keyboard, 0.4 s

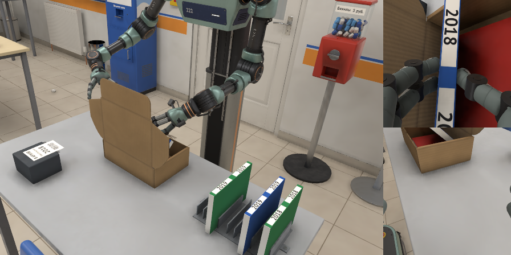R -360 596 1331, 41 38 -83, -89 -4 -45, 126, tips 0 -75 146, 12 74 147, -12 74 147. L -118 608 1024, -83 53 -14, 40 76 52, 13, tips 0 16 145, 12 -14 146, -12 -14 147. Base. Camera 732, 3 49 87, 100 -6 0

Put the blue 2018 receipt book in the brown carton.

L> f13 w1 i8 e1 l6 z14 thumb 0 14 2 index 0 -13 2 middle 0 -12 2
